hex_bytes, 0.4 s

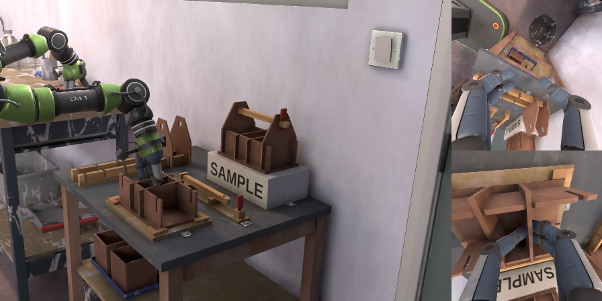R -177 474 1189, 2 97 25, -62 -18 77, 0, tips 0 -6 145, 12 10 146, -12 10 146. L -480 370 1634, 16 98 -7, 41 0 91, 40, tips 0 29 145, 12 -28 147, -12 -28 147. Base. Camera 553, 1 30 95, 100 -3 0

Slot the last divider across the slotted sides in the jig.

7DA81C7728047F37FCF2E8006748D98009768AE8009628A87FA803803800800800AF5800800800800800800800800800800800800
